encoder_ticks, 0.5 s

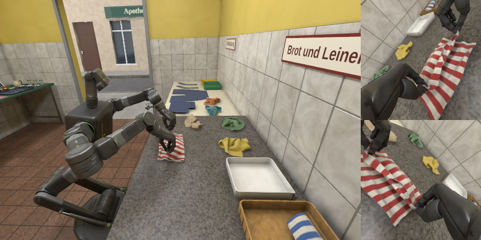R joints 120 59 -95 118 -101 68 -135, 507 -200 77, 0 0 -100, 95 31 1, 0, tips 15 36 124, 22 47 125, 6 48 126, -12 47 122, -28 49 109. L joints 108 33 -82 111 72 -75 51, 505 28 77, 1 0 -100, -87 49 -1, 0, tips 14 -40 124, 22 -49 125, 8 -50 126, -12 -47 122, -28 -48 109. Torso joints 169. Base. Camera 564 -1005 604, 1 91 -41, 100 -3 -3
3413,2722,966,3390,897,2817,507,0,15,36,124,22,47,125,6,48,126,-12,47,122,-28,49,109,3280,2420,1119,3311,2865,1193,2634,0,14,-40,124,22,-49,125,8,-50,126,-12,-47,122,-28,-48,109,169,0,0,2048

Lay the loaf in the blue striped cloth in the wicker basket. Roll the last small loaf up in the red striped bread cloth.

3386,2741,935,3439,839,2789,548,0,20,69,107,18,28,115,5,36,119,-12,47,122,-28,49,109,3243,2432,1095,3358,2812,1209,2675,0,20,-74,106,19,-28,115,5,-39,120,-12,-47,122,-28,-48,109,170,0,0,2048
